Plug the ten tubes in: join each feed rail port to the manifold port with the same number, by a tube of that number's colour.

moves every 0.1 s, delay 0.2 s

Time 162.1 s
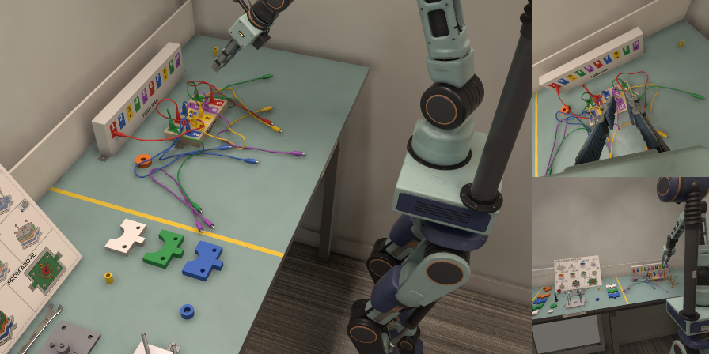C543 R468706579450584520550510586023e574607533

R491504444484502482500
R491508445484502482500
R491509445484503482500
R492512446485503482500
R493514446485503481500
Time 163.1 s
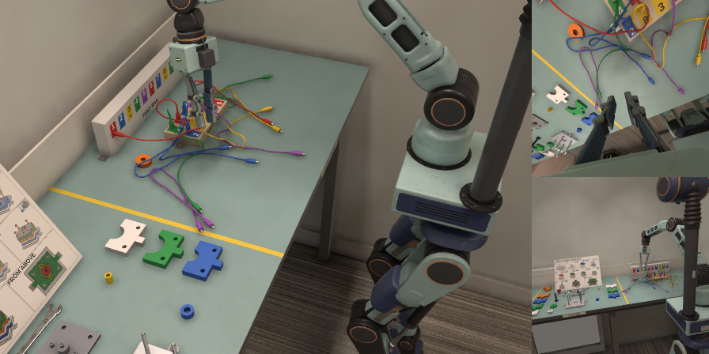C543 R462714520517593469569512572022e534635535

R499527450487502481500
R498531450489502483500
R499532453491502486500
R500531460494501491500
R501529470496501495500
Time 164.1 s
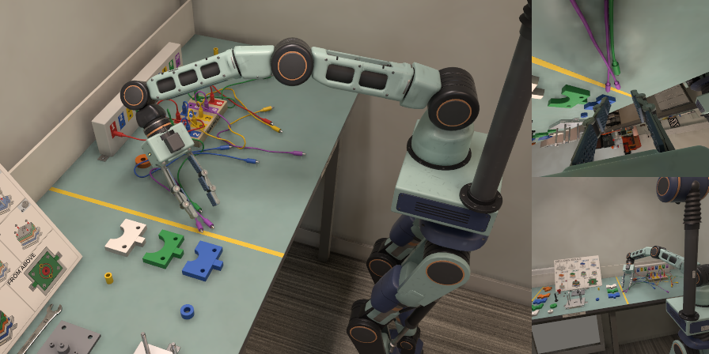C543 R462741481549567445575500567049e513674524

R500500500500500500474
hold
R500500500
hold
hold
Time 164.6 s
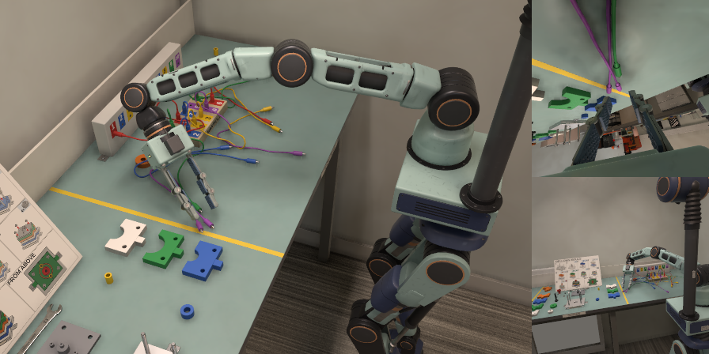C543 R461741481549567445575500567035e513674524

R502501499
R504502497
R507505496
R509509494500501500500
R507511495
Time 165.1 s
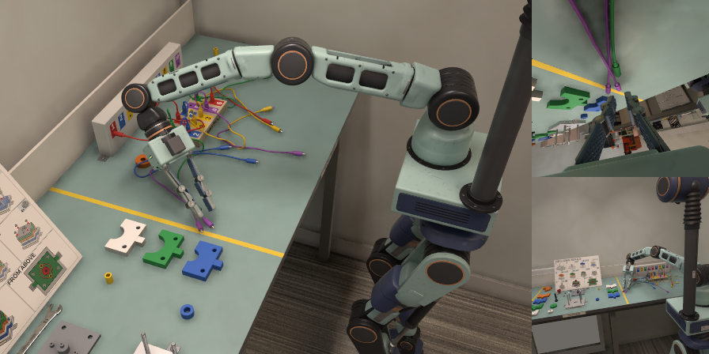C543 R463742480549567445575500566023e513672525

R503511498
R501510500
R500508500
R501505501
R502502502
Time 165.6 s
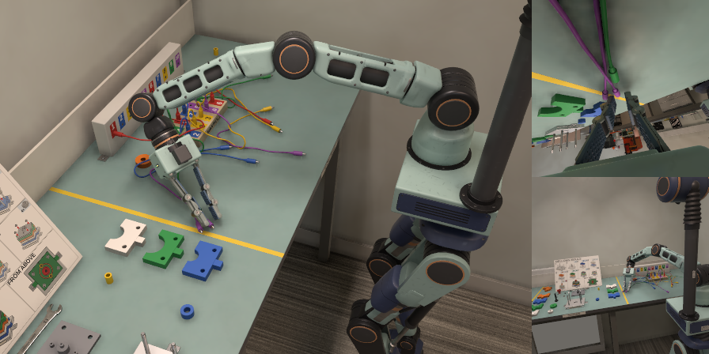C543 R465747479549567444575500566023e513671525

R503500503
R503500503
hold
R498500500
R496500501
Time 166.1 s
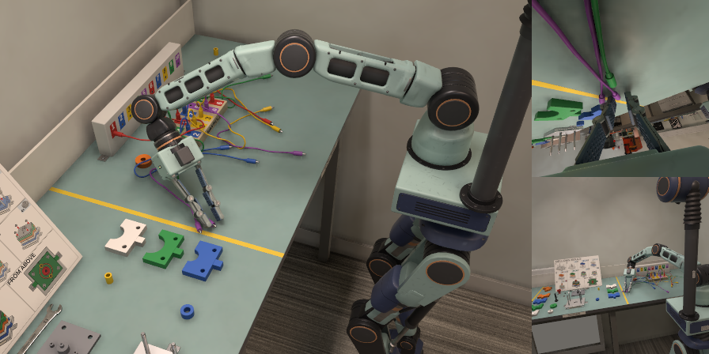C543 R466748480549567444575500566022e514670526

R496500503
R497501504
R496502504
R497503503
R498503502
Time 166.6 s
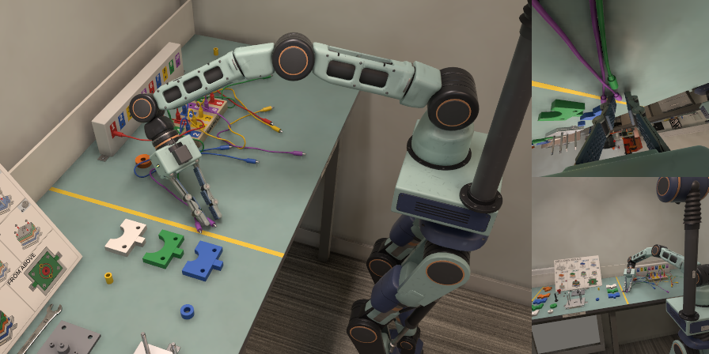C543 R465748481549567444575500566023e513673526

hold
hold
R496501501501494501478
R495500500501489501500
R497500498501492500500
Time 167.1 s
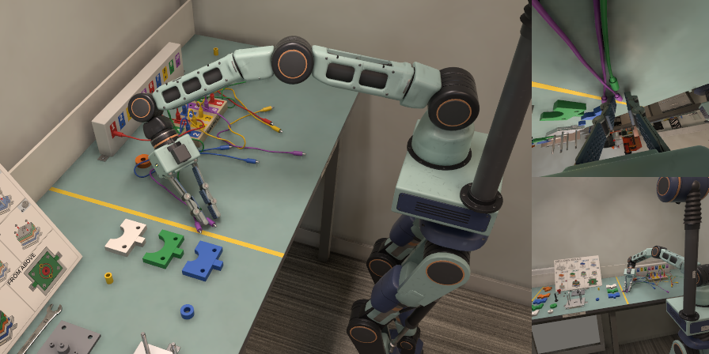C543 R464748482549567445574500567023e512676525

hold
hold
hold
hold
hold
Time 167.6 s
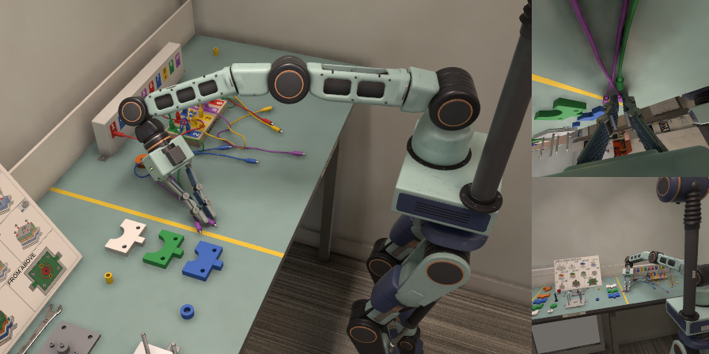C543 R463748482554568450568500573011e511683521

R500494500
R499486501
R498474505500500501500
R496465508499501504500
R494457514499503511500
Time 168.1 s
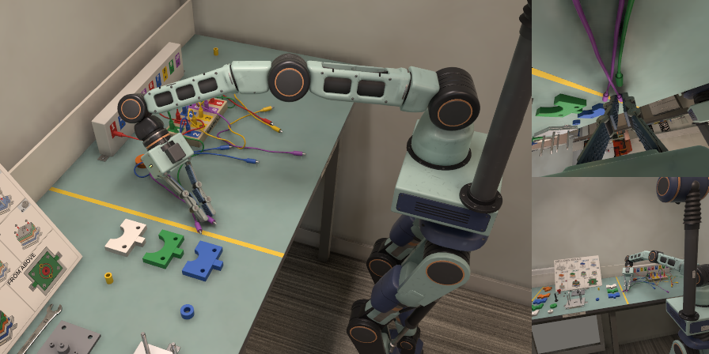C543 R463744482554568450568500573011e511679521

R494454519499504517500
R494454524499505523500
R493457527500506526500
R492460532503505526500
R490463538506504524500e545452513
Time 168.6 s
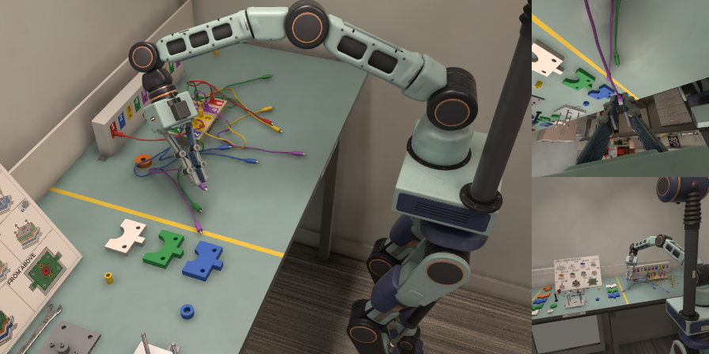C543 R459723490532578446570519569011e523650531

R488471543509502520500e535467508
R487476548512501517500e528475504
R488484551513501515500e522481502
R488490552514501514500e520485501
R489494553514501513500e518488501
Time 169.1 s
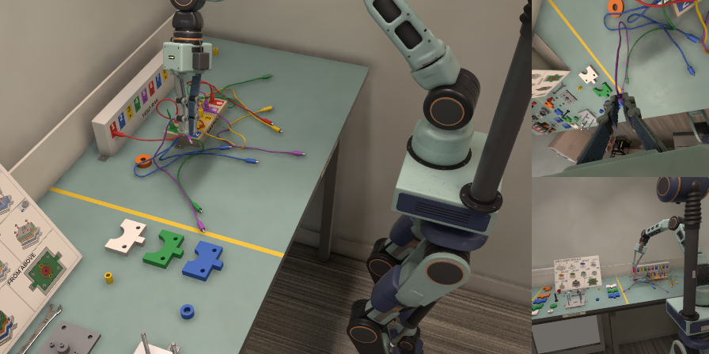C543 R453703515490590458560539570011e547623538

R489497554515501513500
R490501554516501512500
R491503554517501512500
R492506554517502511500
R493508554517502510500
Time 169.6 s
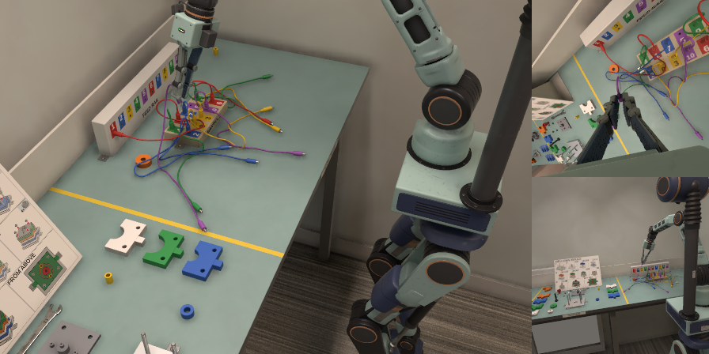C543 R446702544467593484552532579011e554618539

R494514553517501509500
R496520552518501509500
R499528548518502509500
R501536542518502508500
R502545530516501507500
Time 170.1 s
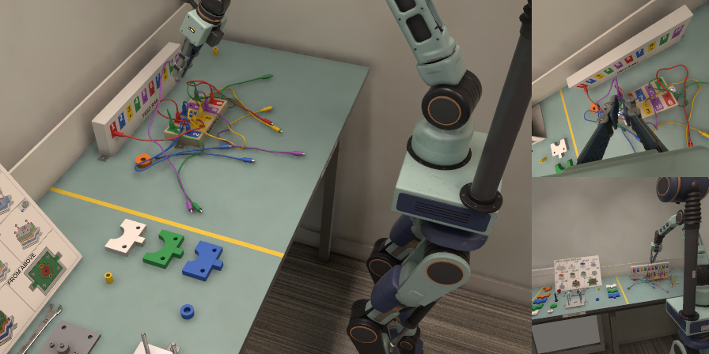C543 R443709573450585514549515586011e555617539

R502552519513501506500
R504546507509501504500
R506536499505501502500
R510520496
R512508495
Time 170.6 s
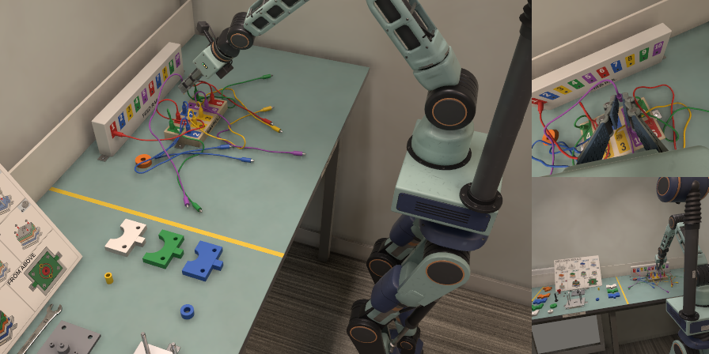C543 R444733585441574533550501587011e543624530

R509502496
hold
hold
hold
hold
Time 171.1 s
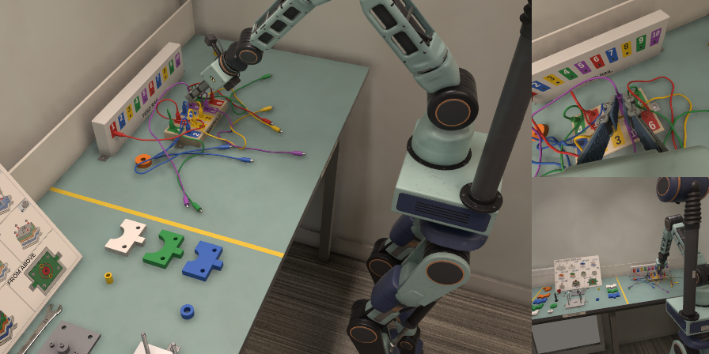C543 R447736584441573534550500587011e543624528

R501502500
R502504499
R501505499
R501505500
R501506500500500499500
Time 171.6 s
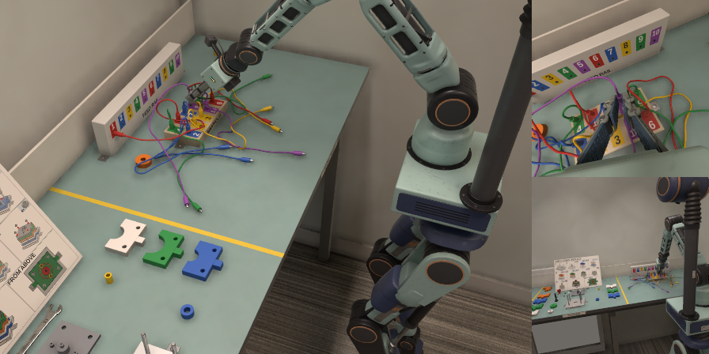C543 R448737584441573534550500587011e542624528

R502508500
R502509500
R502509500499501498500
R502509500
hold
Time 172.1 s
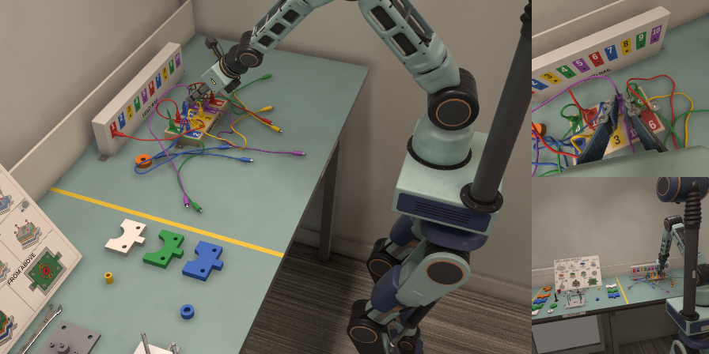C543 R448738584441573534550500587011e542625528

hold
R502509499499500498500
R502511499
R503512499
R503513499499500497500
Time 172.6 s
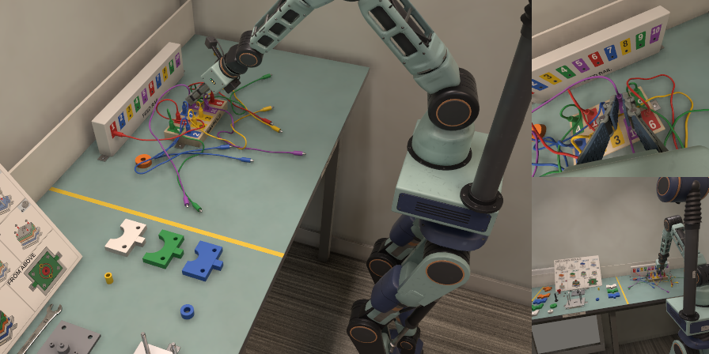C543 R448738584441573534550500586011e542625528

R503514500
hold
hold
R504517499498501496500
R505521499498501495500
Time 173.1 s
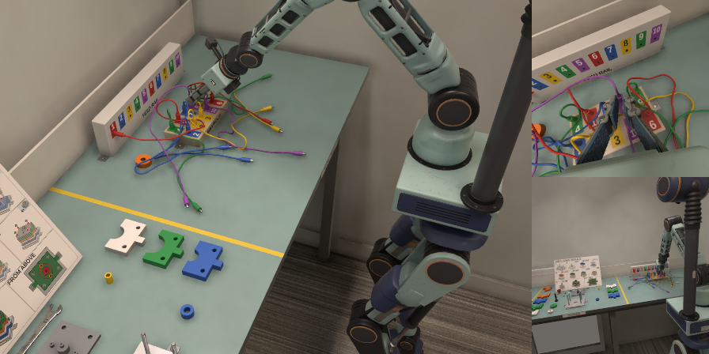C543 R448738584441573534550500587011e541625528

R506525499
R507528498498500494500
R506528499
hold
R505528500
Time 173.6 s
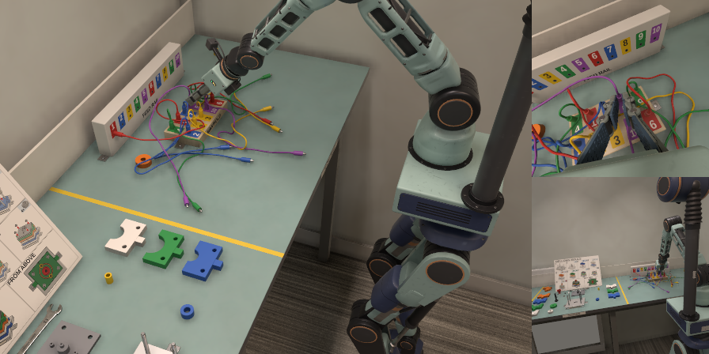C543 R448739584440572535550500586011e540626528

R503524500
R503524500
hold
hold
R503523500
R503517500498500497500
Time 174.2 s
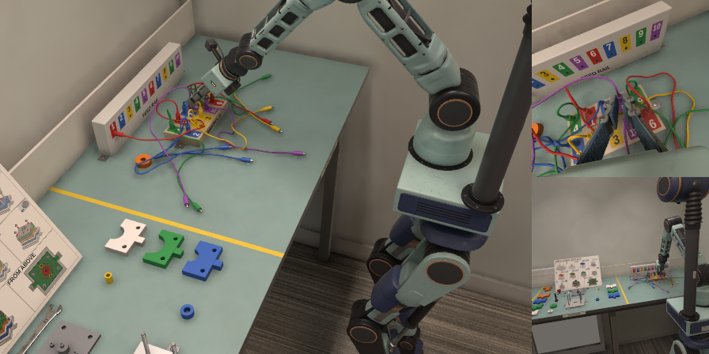C543 R448740584442574534550500586011e540626529

R502510500499500498500
R501504500500500500500
R500499500
R500498500500501501500
hold
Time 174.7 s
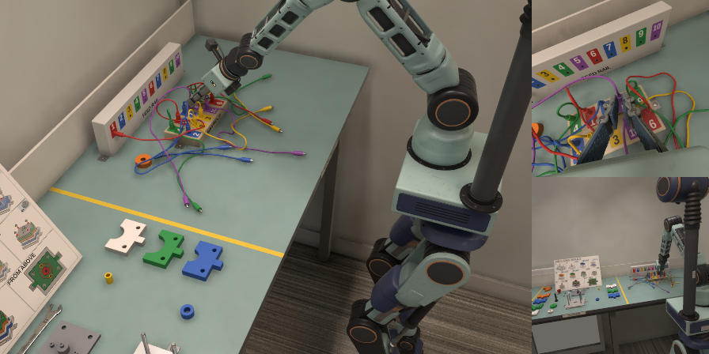C543 R448740584441574534550500587011e541625529

R500498500501500501500
hold
R500498500501500501511
hold
hold
hold
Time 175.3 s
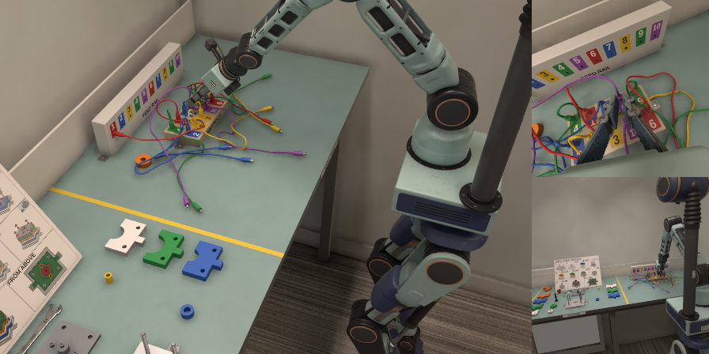C543 R448739584441573534550500586016e541625528

R501500500
R502494499
R503486499
R505472498501498498500
R506460496502494494500
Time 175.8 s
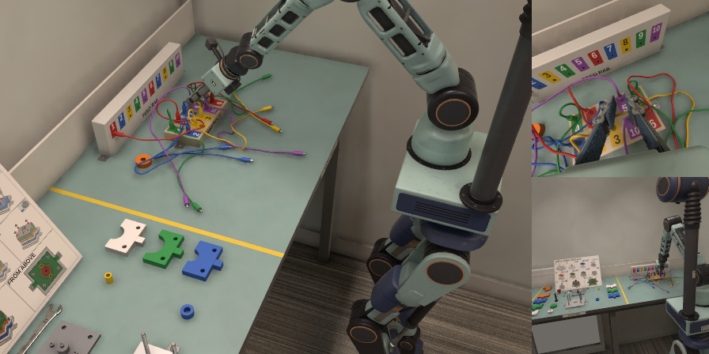C543 R448738583441573535550500586022e543623527

R505453496504489487500
R505449496507483481500
R502449491507479478500
R499454482506477477500
R491474468504476477500
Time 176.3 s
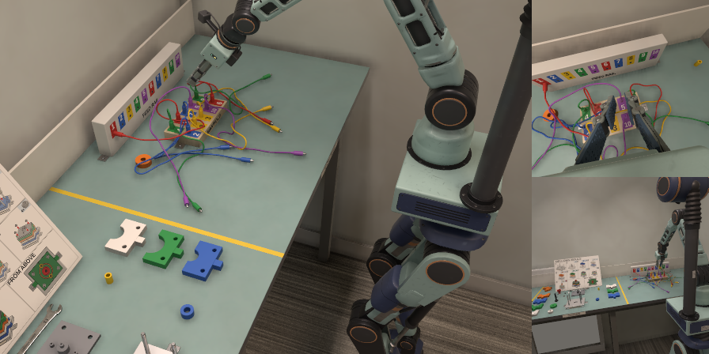C543 R451714581452582530530483594022e558614534

R484495456503475478500
R482512451502475479500
R484519453501475480508
R486525455499474480500
R488530459498474481500
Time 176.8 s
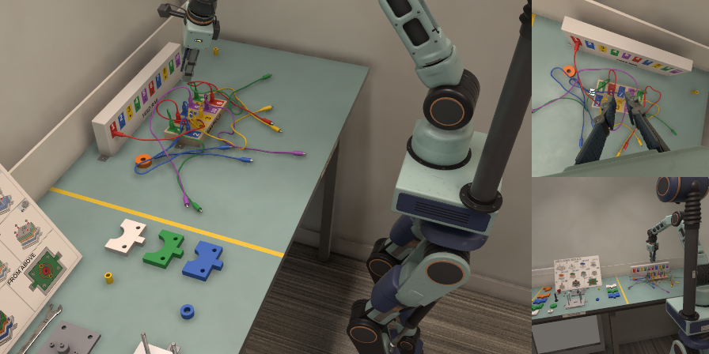C543 R447706563474594521482474595022e549620535

R491534461496473482500
R493536463495475484500
R495538470495481488500
R497538476496488493500
R498529486498495497500
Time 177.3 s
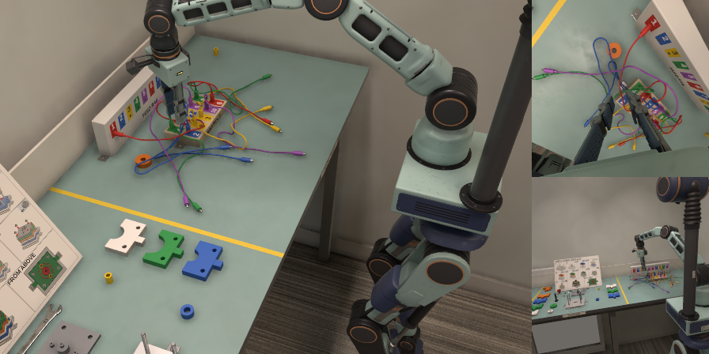C543 R441725539503599510430495571030e525646532

R499518494
R499509499
hold
hold
hold
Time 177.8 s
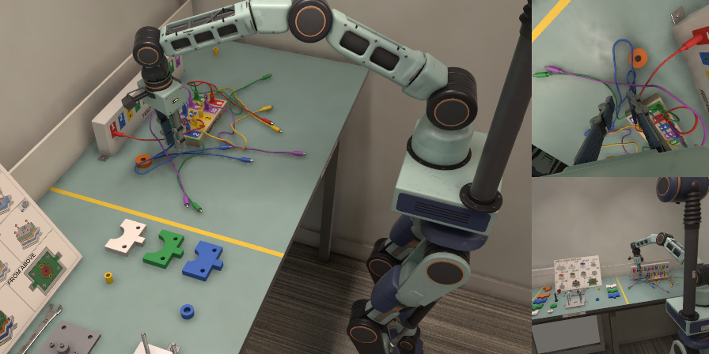C543 R440736534507599508425500566030e522651531

R501503500500500500484
R501507499
R500512499
R500515499
R501516499
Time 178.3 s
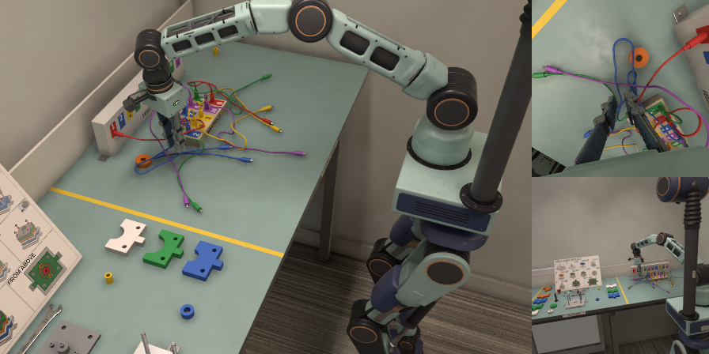C543 R441738534507599508425500566014e522651531

R501514499
R501510500
R500506500
R500503500
hold
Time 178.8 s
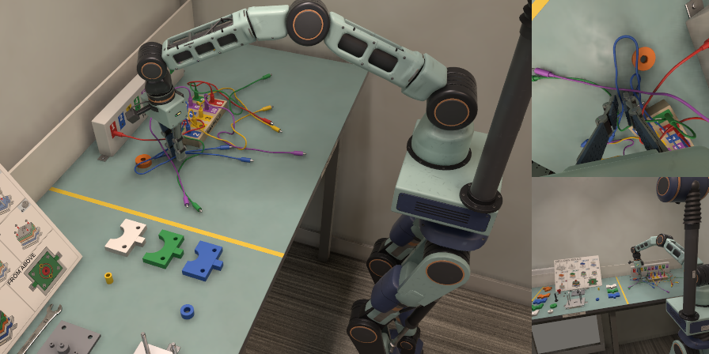C543 R441746533507599508425500566014e521653531

hold
hold
R500500500500500500486
hold
hold
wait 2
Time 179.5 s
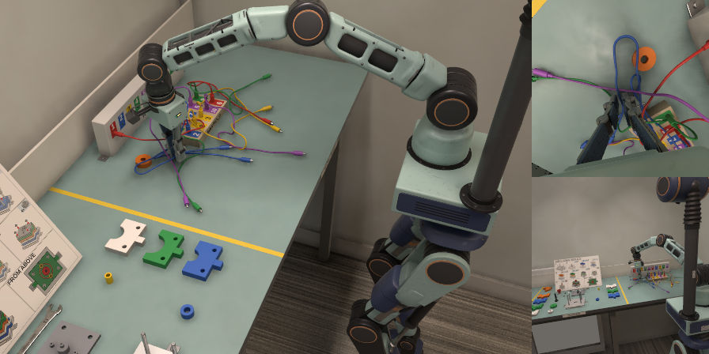C543 R441746533507599508425500566003e521653531

hold
hold
hold
R500496500
R500490499
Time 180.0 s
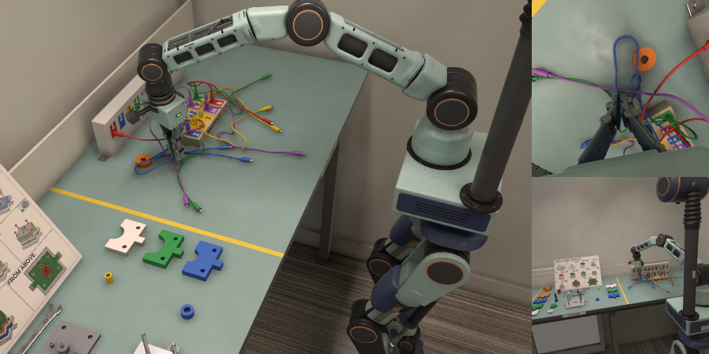C543 R441746533507599508425500566002e521653531

R500482498500501500500
R500475497500504500500
R502469496500510500500
R504464495500516500500
R505462494500518500500
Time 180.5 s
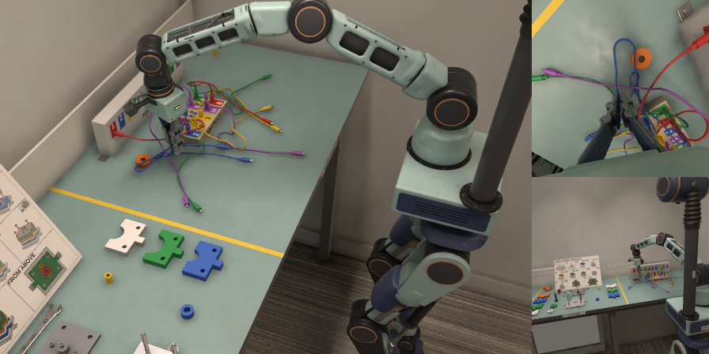C543 R441737532507599507428500570002e522649530

R506461494500519500500
R508462493500519500500
R510463494500518500500
R510469495500513499500
R508475495500508499500
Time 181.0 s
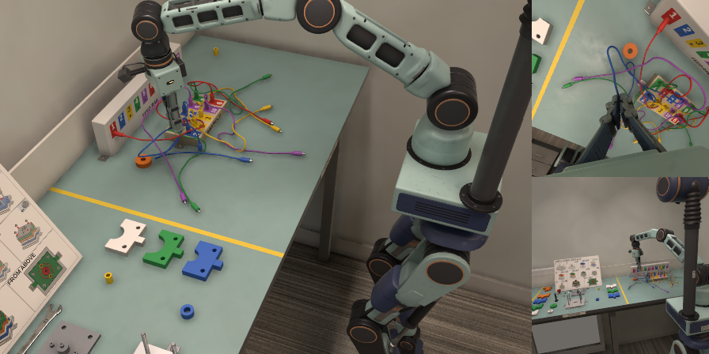C543 R444718529508600505453500588002e526643527

R505482497
R503489498
R501495499
R501499499
hold
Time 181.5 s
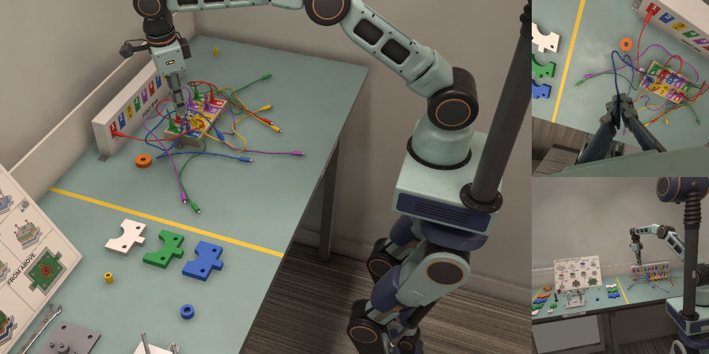C543 R448705527510599504466500594002e529638526

R500500500
hold
hold
hold
hold
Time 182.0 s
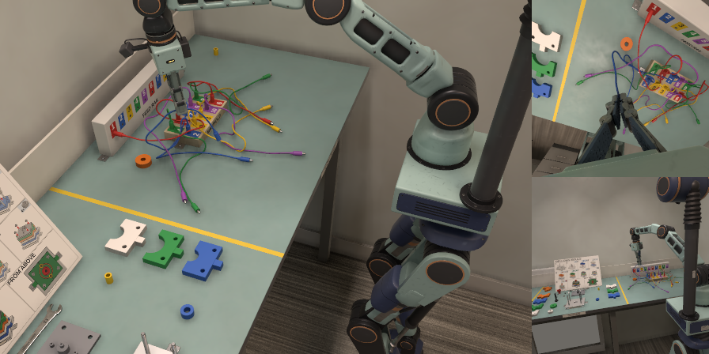C543 R448705527510599504466500594002e529638526

hold
hold
hold
R504501498
R508503495500501500500
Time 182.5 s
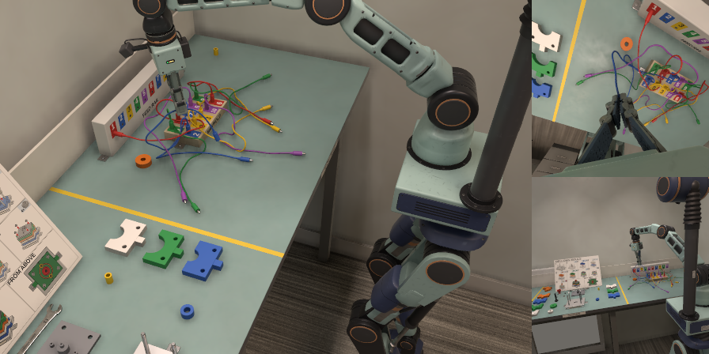C543 R448705527510599504466500594002e529638526

R514505491500505500500
R518507489500510501500
R520511488500520501500
R520514488499529501500
R517518490499534500500e512489500
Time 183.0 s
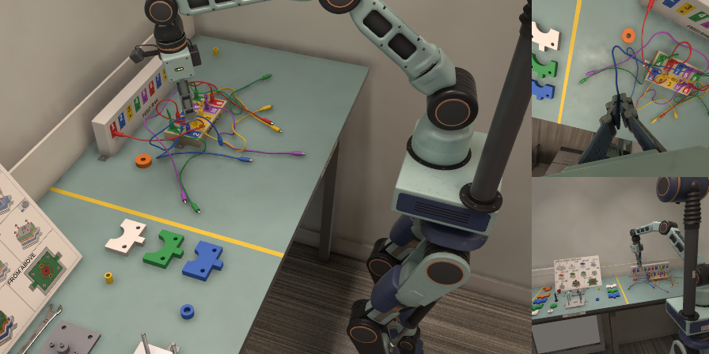C543 R456709522509600502482499598002e536629525

R513522492499534499500e507494500
R506528496500531499500
R499531500500526500500
R493535503500515500500
R489539505
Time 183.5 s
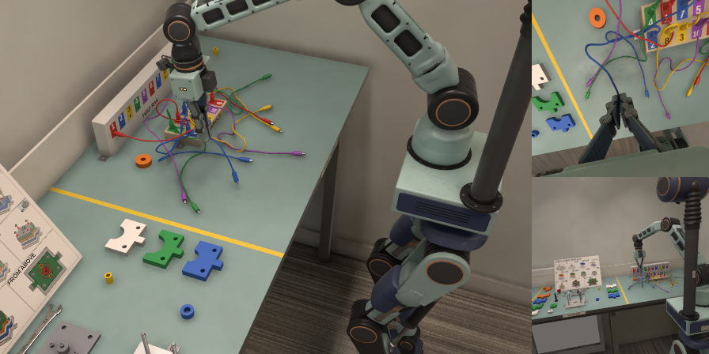C543 R461722519509599496540500592002e538627524

R484539506
R483537507
R484531507
R486524506
R490516504
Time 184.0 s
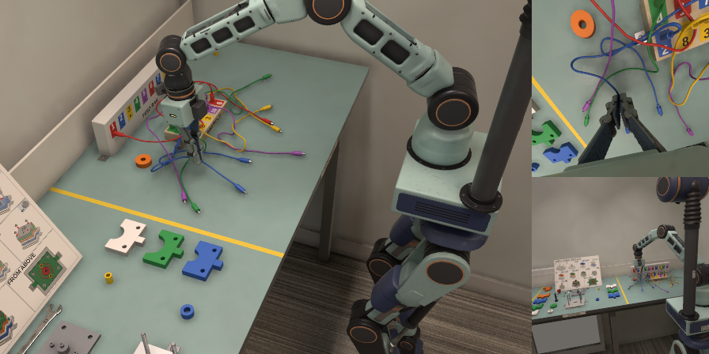C543 R453742522510599495544500590002e528640526

R493510502
R497505501
hold
hold
hold
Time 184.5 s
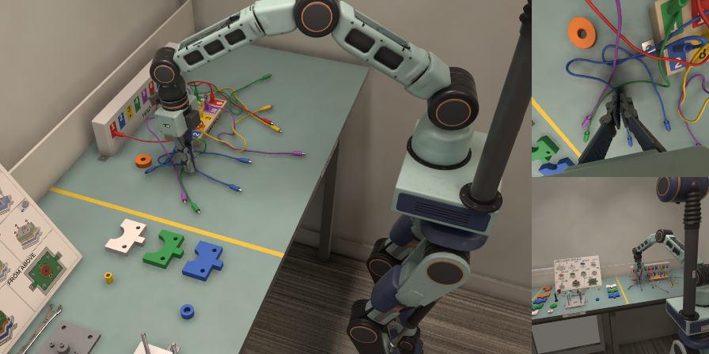C543 R450748523509599495544500590002e525644526

R500500500500500500520
hold
hold
hold
hold
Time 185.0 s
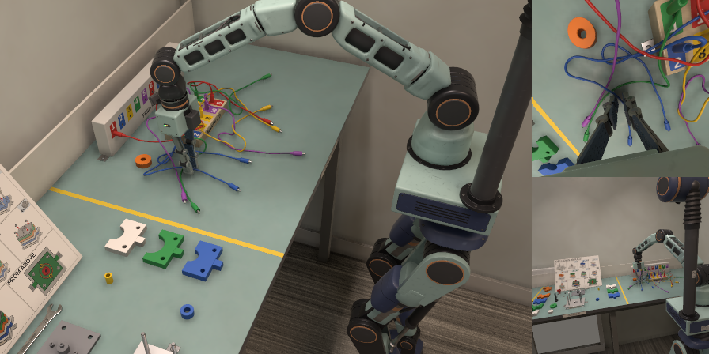C543 R450748523509599496544500590019e525644526

hold
R500496500
R500491500
R503484498499501498500
R508476495497501494500
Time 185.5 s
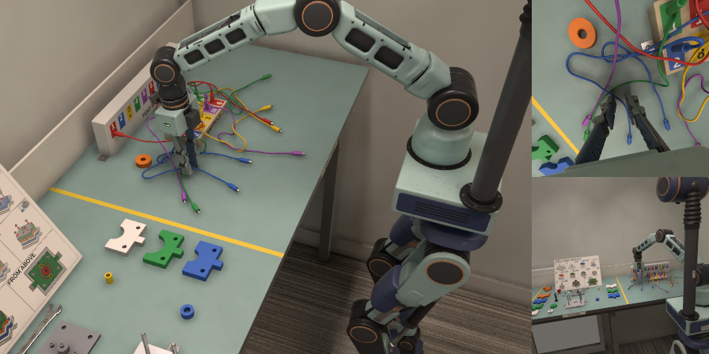C543 R450746523509599496544500590022e525643526

R516474491493502489526
R525479485490503483500
R532488481488504479500
R536496478487504477500
R535503480488503479500
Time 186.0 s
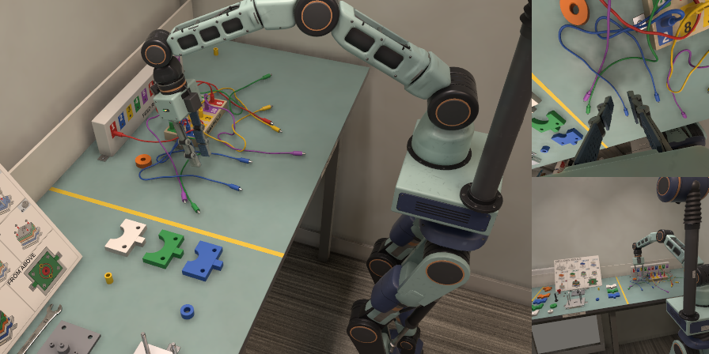C543 R461734517532593482548501588047e523647528

R530511483491502483500
R521515488495501489500
R511514494498501495500
R504510497
R501505499
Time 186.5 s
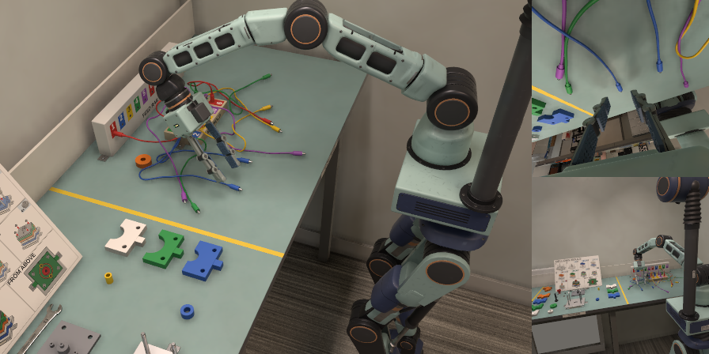C543 R474739510553579469551500586049e520655531

hold
hold
R502504499500497500474
R504508498500494500500
R504514498500495500500
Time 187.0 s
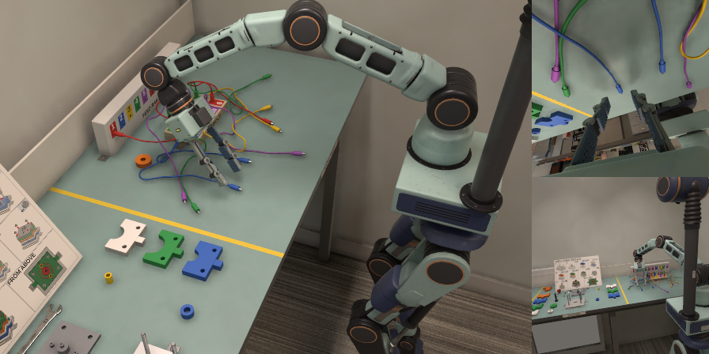C543 R475741510554579469550500587048e519656530

R502516500
R501514501500499500500
R500509500
R499504499
hold
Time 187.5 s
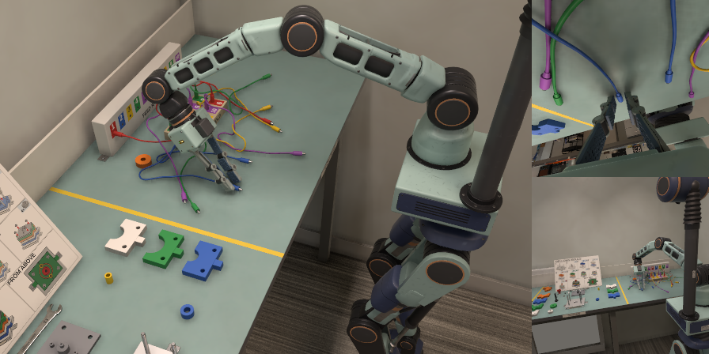C543 R476748509555578472545500589022e518659529

hold
R500501500500500500478
R500500500
hold
hold
hold
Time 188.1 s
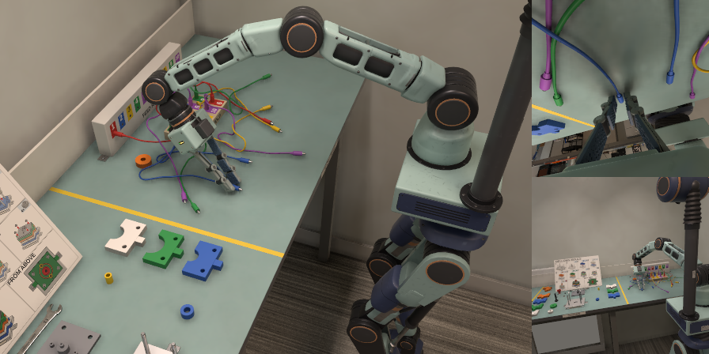C543 R476748509555578472545500589012e518659529

hold
hold
R499493501
R498485501501501501500
R495474503503504501500
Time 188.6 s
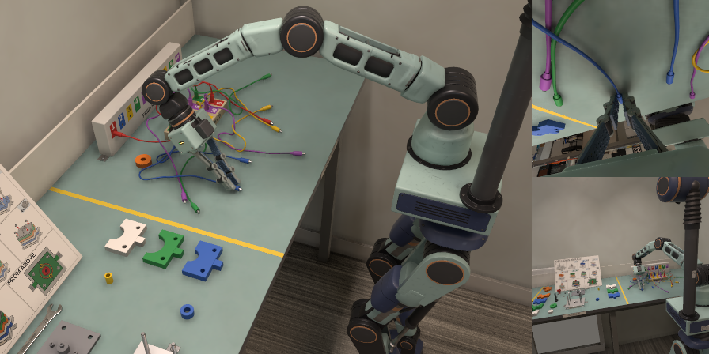C543 R476748509555578472545500589011e518658529

R492466506506508501500
R487465510511516502500
R483467512516524503500
R481471513518530505500
R481475513518532506500
